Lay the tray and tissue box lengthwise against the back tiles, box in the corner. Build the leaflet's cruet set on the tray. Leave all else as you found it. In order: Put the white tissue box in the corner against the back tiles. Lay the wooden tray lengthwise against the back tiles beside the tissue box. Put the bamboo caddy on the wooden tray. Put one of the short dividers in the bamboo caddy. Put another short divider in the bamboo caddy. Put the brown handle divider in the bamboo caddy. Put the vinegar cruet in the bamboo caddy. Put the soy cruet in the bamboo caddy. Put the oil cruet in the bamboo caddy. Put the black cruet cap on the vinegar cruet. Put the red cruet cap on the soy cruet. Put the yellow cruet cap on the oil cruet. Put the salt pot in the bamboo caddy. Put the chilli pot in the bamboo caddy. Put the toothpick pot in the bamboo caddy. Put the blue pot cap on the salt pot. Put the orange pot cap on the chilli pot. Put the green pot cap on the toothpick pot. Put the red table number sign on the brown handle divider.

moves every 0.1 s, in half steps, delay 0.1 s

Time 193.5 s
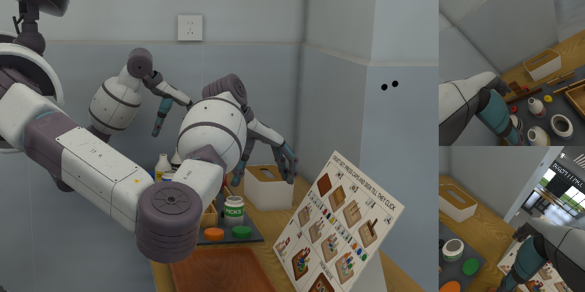C514 R531618635500600500594500535119t521486652i530630654m506630655e481605521 L470618756500600500406500466119t521514652i530370654m506370654e379654759

hold
R500494500 L500494500e496492505
R500482500e501472496 L500482500e492478511
R500466500e502448491 L500466500e488458516
R500452500501500498500e500434490 L500452500501500498500e487444518
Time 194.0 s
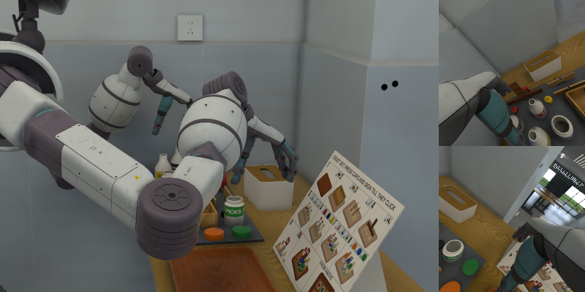C514 R532616635500600499594500535119t521486652i530630654m506630655e481603521 L470615756500600500406500466119t521514652i530370654m506370654e379652760

R500440500e499430494 L500440500e491436518
R500438500e498430496 L500438500e492434517
R500440500e498432496 L499440502e490434513
R499502504e502504501 L500508500
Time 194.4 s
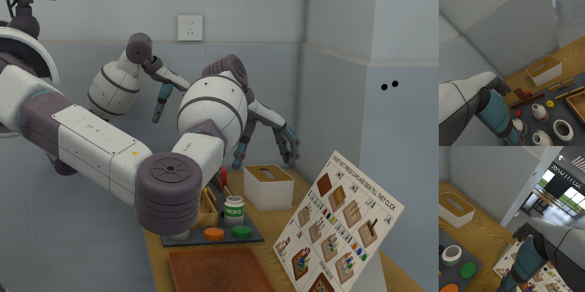C514 R531609634500600500594500535119t521486652i530630654m506630654e481590519 L470607756500600501406501466119t521514652i530370654m506370654e377641763

hold
hold
L502496501
L502498501
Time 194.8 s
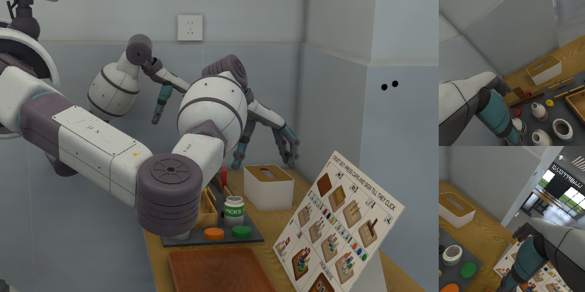C514 R531607634501600500594499535119t521486652i530630654m506630654e481591519 L470607756500600501406500466119t521514652i530370654m506370654e377642763

B500499500
B499495500
B498487500
B497478500
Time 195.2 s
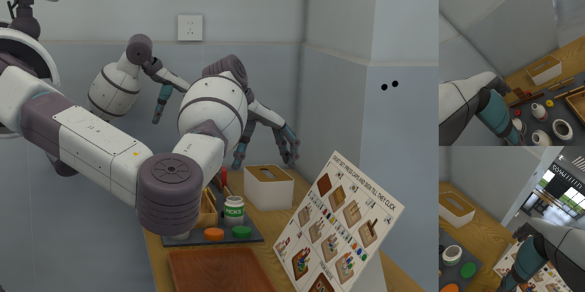C514 R532607634501600500594499535119t521486652i530630654m506630654e481591519 L470607755500600500406500466119t521514652i530370654m506370654e377642763

B496472500
B495470500
R501500496 B495472500
B496478500
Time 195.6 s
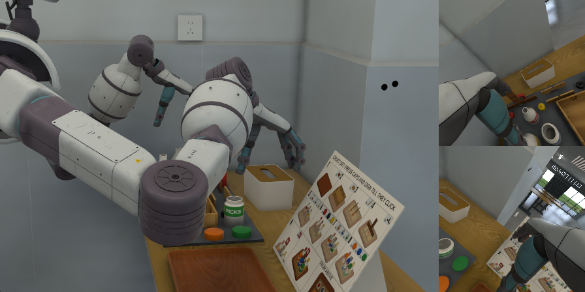C514 R534607624501600500594499535119t521486652i530630654m506630654e483591509 L472607745500600501406500466119t521514652i530370654m506370654e380642753

B498487500
hold
hold
hold
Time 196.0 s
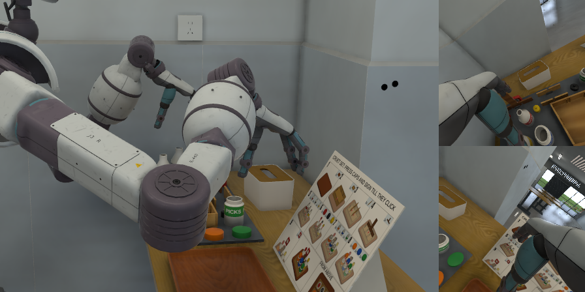C514 R535607618501600500594499535119t521486652i530630654m506630654e484591503 L473607739500600501406500466119t521514652i530370654m506370654e381642747

hold
hold
hold
hold
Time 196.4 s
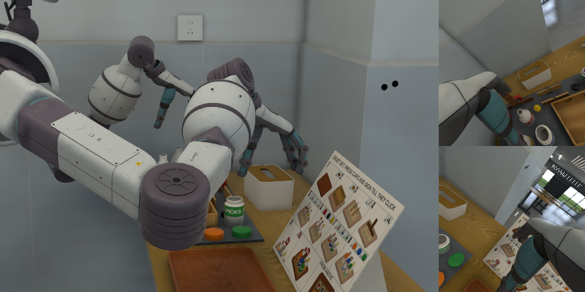C514 R535607619501600500594499535119t521486652i530630654m506630654e484591503 L473607740500600501406500466119t521514652i530370654m506370654e381642747

hold
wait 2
Ri501500500
Ri502500500m502500500
Ri503500500m503500500
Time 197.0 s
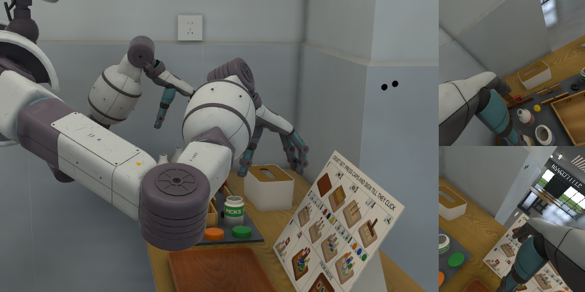C514 R535607618501600500594499535119t521486652i530630654m506630654e484591503 L473607740500600501406500466119t521514652i530370654m506370654e381642747

hold
Ri502500500
hold
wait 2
R491506498505502506500 L498514483497508498500e475502506
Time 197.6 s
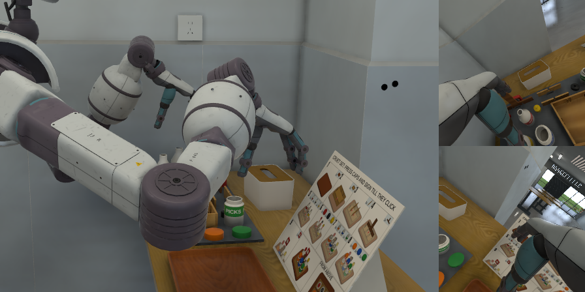C514 R535607618501600500594499535119t521486652i534629654m509630654e484591503 L473607740500600501406500466119t521514652i530370654m506370654e381642747

R481512496512504511500 L496528462492518494500e448502513
R469520492518506519500 L495546436486528492500e418498523
R464522488523506522500 L494556421483532490500e405494524
R461526488525508524500 L492564407478532489500e412518494
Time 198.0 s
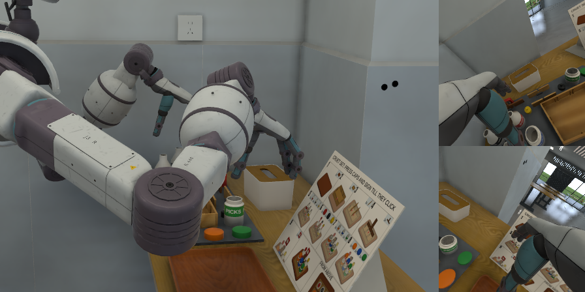C514 R530609618492599509594505532119t521486652i534629654m509630654e482592500 L473613731503600495402502478119t521514652i530370654m506370654e372642750

R460528490526510525500 L489564402474532488500
R460530490526510525500 L482560397469530484500
R461530488526512525500 L477556398468526483500
R458528489526512525500 L467552398466520482500
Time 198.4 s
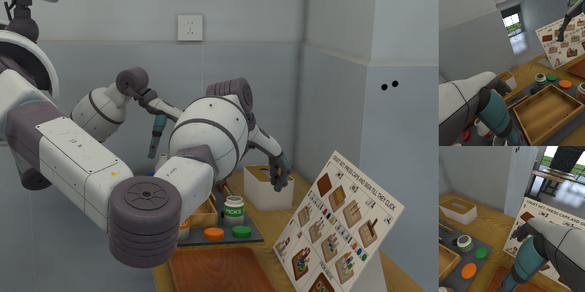C514 R523614617479595525595514529119t521486652i534629654m509630654e473593491 L472624713509597479400508496119t521514652i530370654m506370654e357648744

R457528490528512523500 L460546400466516482500
R457528490528514523500 L455544404463512482500e402558387
R458528489528514523500 L454540408462508481500e398550376
R458530489528516523500 L450540417460502483500e390538367
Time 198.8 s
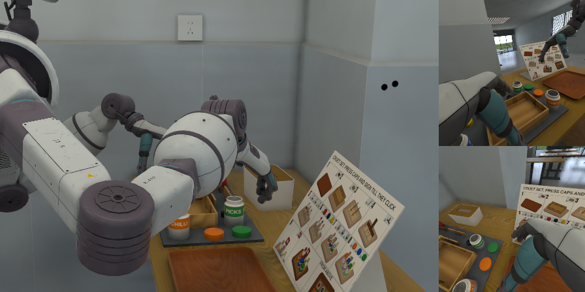C514 R514619616467584543594524524119t521486652i534629654m509630654e463592481 L465633692517588456402521505119t521514652i530370654m506370654e340660725

R458530489526516522500 L448538426460496483500
R457530490526516522500 L445538436461490486500
R457530490526518522500 L444538448462486487500
R457530490526520522500 L444538461466482489500
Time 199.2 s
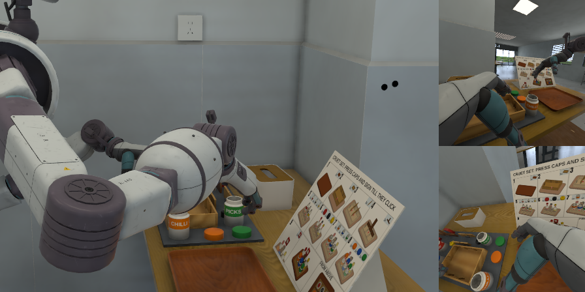C514 R505625615461569561592535519119t521486652i534629654m509630654e452587471 L455639676528571435406533496119t521514652i530370654m506370654e317665698

R456532492526520519500 L444542471467478490500e379458382
R457530490524520518500 L445544484469472492500e373438420
R456530492524520518500 L443548492471470496500e372424451
R456530492524520518500 L443552502473468500500e385422456
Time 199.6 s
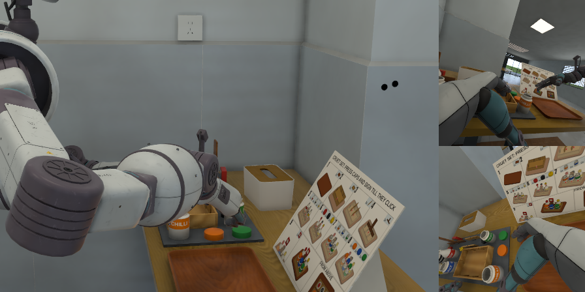C514 R496631613463549579588546513119t521486652i534629654m509630654e444577464 L443647669546550426412537470119t521514652i530370654m506370654e292657674

R460528493522518517500 L446552509476468502500e402422461
R468524493519516514500 L456546509483472502500e426436465
R476516495514512511500 L467534508489480502500e449452482
R484510498 L482520504493488502500e473476492
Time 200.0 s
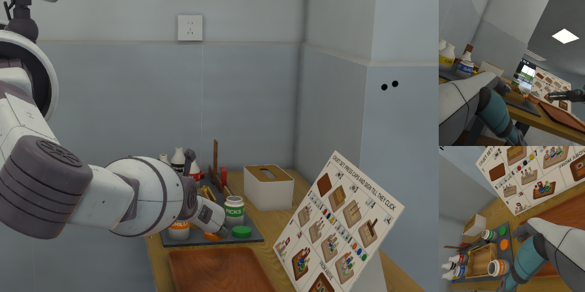C514 R489635612468533589584553510119t521486652i534629654m509630654e440570461 L434656671560540431420530448119t521514652i530370654m506370654e273642667

L493506502e489490502
hold
hold
hold
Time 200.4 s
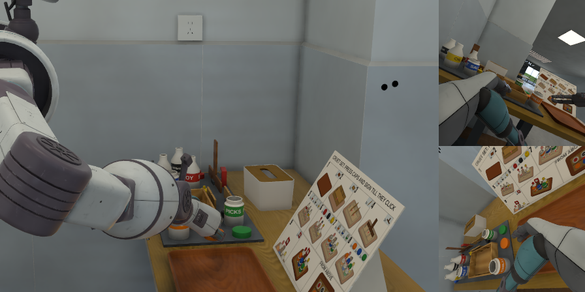C514 R487635612469531590584554510119t521486652i534629654m509630654e440568461 L433658671562539432422528445119t521514652i530370654m506370654e269639666

R500496500 L500496500e498496513
R502482501e497490500 L502482501501500498500e494482535
R503462502e493478500 L504466501e492464554
R503446502501500498500e488468499 L504448501501500498500e493452560
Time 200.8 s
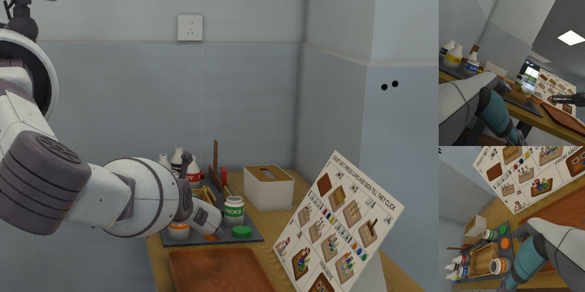C514 R487634612469531590583554510119t521486652i534629654m509630654e440568461 L433656671562539432422529445119t521514652i530370654m506370654e268638668

R502438501e487460498 L503440502e491448558
R501442498e487462498 L502442501501500498500e493450550
R501448498e487470498 L500448500e496452539
R500456500e486478499 L500456500e497456530
